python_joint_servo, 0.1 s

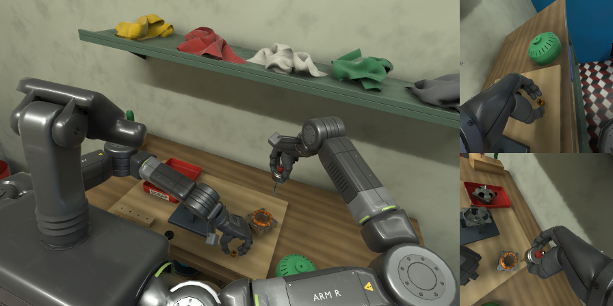R joints 129 63 -98 102 105 -70 6, 500 -263 254, 0 0 -100, 82 57 0, 34, tips 15 21 124, 24 69 125, 6 71 126, -10 43 56, -22 42 50. L joints 90 -2 -90 103 54 -66 50, 356 -205 36, 0 0 -100, -50 87 0, 24, tips 14 -27 124, 24 -66 126, 6 -66 125, -10 -40 66, -21 -39 60. Torso joints 200. Base. Camera -126 -300 711, 79 24 -56, 36 -93 11
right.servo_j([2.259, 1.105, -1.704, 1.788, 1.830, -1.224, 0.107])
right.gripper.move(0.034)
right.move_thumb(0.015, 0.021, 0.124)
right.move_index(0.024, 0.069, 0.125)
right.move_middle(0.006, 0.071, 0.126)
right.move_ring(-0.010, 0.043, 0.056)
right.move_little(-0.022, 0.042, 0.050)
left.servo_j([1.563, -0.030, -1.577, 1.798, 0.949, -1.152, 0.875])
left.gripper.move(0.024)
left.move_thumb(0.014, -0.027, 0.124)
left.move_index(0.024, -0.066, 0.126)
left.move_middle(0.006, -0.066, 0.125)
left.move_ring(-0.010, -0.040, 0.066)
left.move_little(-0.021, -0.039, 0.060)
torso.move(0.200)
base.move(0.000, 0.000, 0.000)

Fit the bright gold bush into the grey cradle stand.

right.servo_j([2.260, 1.105, -1.703, 1.787, 1.830, -1.225, 0.108])
right.gripper.move(0.020)
right.move_thumb(0.017, 0.044, 0.118)
right.move_index(0.022, 0.058, 0.122)
right.move_middle(0.006, 0.059, 0.122)
right.move_ring(-0.011, 0.042, 0.056)
left.servo_j([1.554, -0.027, -1.585, 1.801, 0.937, -1.147, 0.879])
left.move_thumb(0.015, -0.027, 0.124)
